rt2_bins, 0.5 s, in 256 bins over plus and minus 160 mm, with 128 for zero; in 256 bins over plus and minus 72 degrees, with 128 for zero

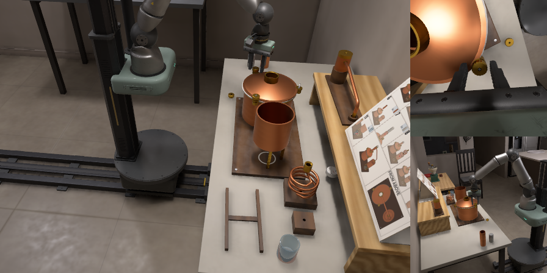R 523 -106 885, 0 0 -100, -92 39 0, 39. Base. Camera 431 -1342 1596, -7 74 -67, 99 10 1

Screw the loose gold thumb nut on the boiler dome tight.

0 128 128 128 128 128 233 163 128 128 128
